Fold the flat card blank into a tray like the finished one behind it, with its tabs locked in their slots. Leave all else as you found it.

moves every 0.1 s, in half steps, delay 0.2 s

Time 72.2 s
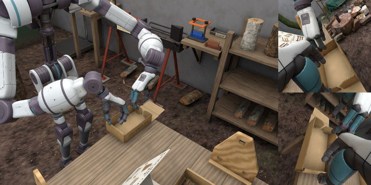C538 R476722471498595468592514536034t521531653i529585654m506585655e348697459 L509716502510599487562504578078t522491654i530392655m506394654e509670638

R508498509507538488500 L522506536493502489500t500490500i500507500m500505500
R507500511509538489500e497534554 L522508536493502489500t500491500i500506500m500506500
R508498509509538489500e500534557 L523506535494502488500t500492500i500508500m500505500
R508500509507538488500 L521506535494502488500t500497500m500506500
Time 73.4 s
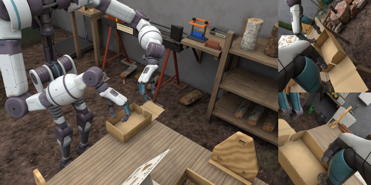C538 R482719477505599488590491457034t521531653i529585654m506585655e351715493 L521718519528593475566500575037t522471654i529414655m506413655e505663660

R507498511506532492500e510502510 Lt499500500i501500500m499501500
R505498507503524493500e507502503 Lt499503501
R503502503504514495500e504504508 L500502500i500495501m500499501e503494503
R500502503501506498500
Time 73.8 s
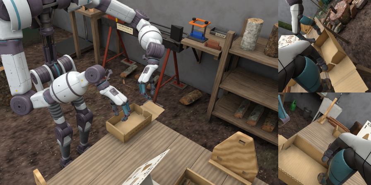C538 R483719479509599492577488438034t521531653i529585654m506585655e353716498 L521717519528593476566500576031t521467653i530417654m506415654e505663660

hold
R499502502
hold
hold
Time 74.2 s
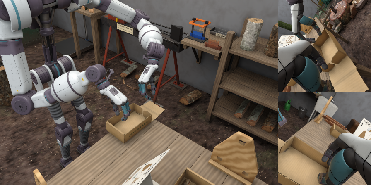C538 R483719480509599492575488435034t521531653i529585654m506585655e353717499 L521718519528593476566500575034t521469653i530415654m506415655e506662660

hold
hold
hold
L498502499
R498502499
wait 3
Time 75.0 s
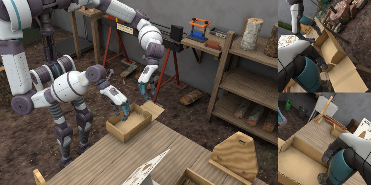C538 R483719479509599492575488435034t521531653i529585654m506585655e353717499 L521718519528593476566500575034t521469653i530415654m506415655e506662660

Rt500497501i501504501m500501500
Rt499480502i501524499m499514500
Rt498455498i500545493m499540496
Rt499438484i500561481m500557487
Rt499447479i500551478m500558478
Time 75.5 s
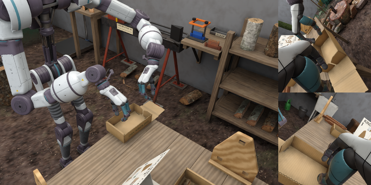C538 R483719479509599492575488435055t521520655i530599655m506593655e353717499 L521718519528593476566500575034t521469653i530415654m506415655e506662660

Ri500530483
Rt501486488i500513491
Rt502495495m500507495
Rt502496496
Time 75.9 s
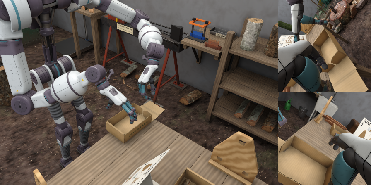C538 R483719479509599492575488435119t519460635i530657633m505656635e353717499 L521718519528593476566500576034t521469653i530415654m506415655e506662660

hold
Rt500499498
hold
R501516498500502500500 L495514509495500496500
R501540496 L490532522492500491500
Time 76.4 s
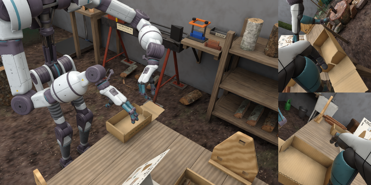C538 R483719479509599492575488435119t521455630i530660631m505660631e353717499 L521718519528593476566500576034t521469653i530415654m506415655e506662660

R501566496500504500500 L482560542485502483500
R499576494500506500500 L475580557479502478500
R501570496 L463590571476502473500
R500556497t500501501i500498502m500499501 L455584577474502471500
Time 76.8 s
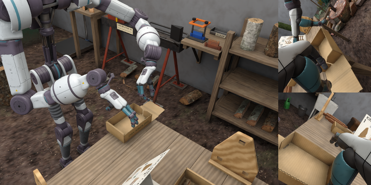C538 R483726478509599492574488434119t521456630i530660631m505660631e351717501 L519724523534589471566500575034t521469653i530415654m506415655e502662666

R501540498t500505504i500495505m500496504e484500500 L453580570474504471500
R500536500t500507508i500491508m500492508 L459584557476504473500
R500526500i500489509m500490509 L476582532479502475500
R499520502t500498497i500499500m500489509 L492572509482502480500
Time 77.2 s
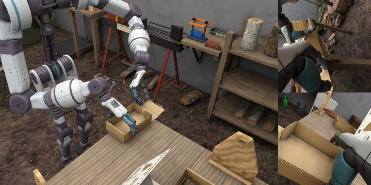C538 R483739478509599492573488433119t521458632i530658634m505658634e347718503 L511743538550573454567500574034t521469653i530415654m506415655e488660686

Rt501502500i500496502m500498502 L504548495489500488500
Rt501506502i499493503m500502497 L507522495497500495500
R498512499
Ri500493505
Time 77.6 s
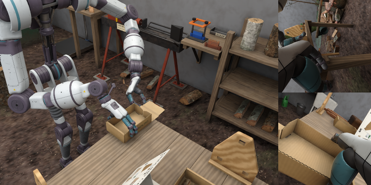C538 R483741478510599491573487433119t521458633i530657634m505648643e347718504 L509754540558562446568500573034t521469653i530415654m506415655e485664685

Rt500504503
hold
hold
hold
hold
